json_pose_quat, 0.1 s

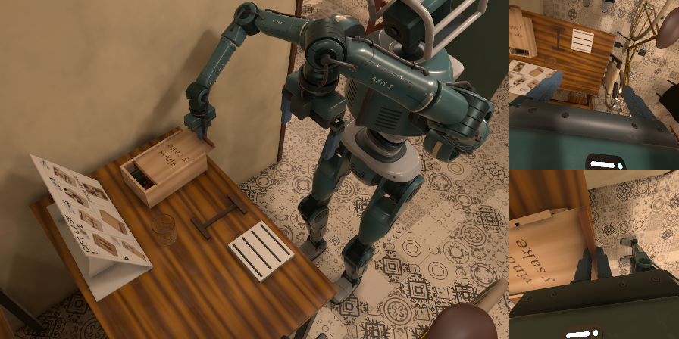R 367 -495 851, -1 0 -100, -100 -7 1, 11. L 475 78 1420, 0 0 -100, 0 100 0, 110. Base. Camera 926 430 2025, -41 -46 -79, -77 64 4
{"right": {"position": [0.367, -0.495, 0.851], "rotation": [0.001, 0.732, -0.682, -0.004], "gripper": 0.011}, "left": {"position": [0.475, 0.078, 1.420], "rotation": [0.000, 0.000, 1.000, 0.000], "gripper": 0.110}, "base": [0.000, 0.000, 0.000]}

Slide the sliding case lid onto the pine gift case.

{"right": {"position": [0.399, -0.492, 0.852], "rotation": [-0.001, 0.732, -0.682, 0.002], "gripper": 0.000}}
